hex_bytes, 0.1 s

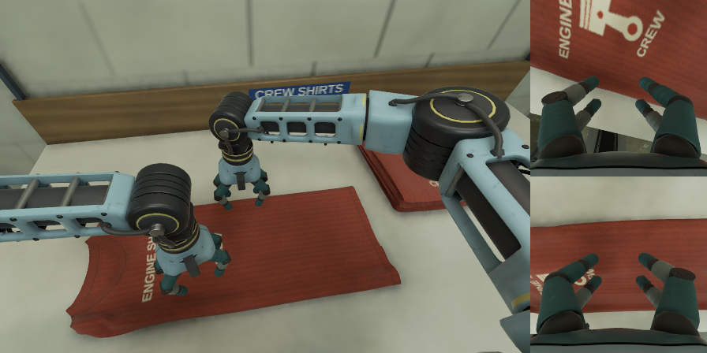R -51 483 358, 0 100 0, 99 0 14, 51, tips 18 -34 131, 19 34 131, -19 34 131, -19 -34 131. L -123 472 181, 0 100 0, 88 0 48, 52, tips 18 34 131, 19 -34 131, -19 -34 131, -19 34 131. Base. Head -9 49. Camera 577, 0 75 66, 100 0 0

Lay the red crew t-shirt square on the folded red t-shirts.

8107CE83D8008008008918008008008008008008008008008008008007D98688357F68108B4881800800800800800800800800800800800800800800800800800
